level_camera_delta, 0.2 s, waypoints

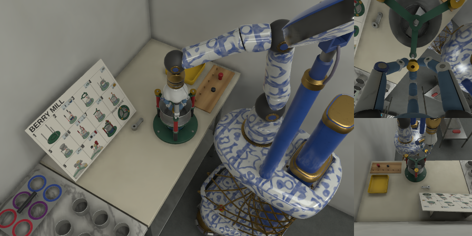R 1 988 739, 0 100 0, 91 0 -42, 21, tips 0 -19 146, 17 9 146, -15 9 146. Base. Camera 1222, 0 82 58, 100 -1 0

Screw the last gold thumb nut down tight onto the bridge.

R500509499500499501486t500513494i485491492m515490491 B500500500
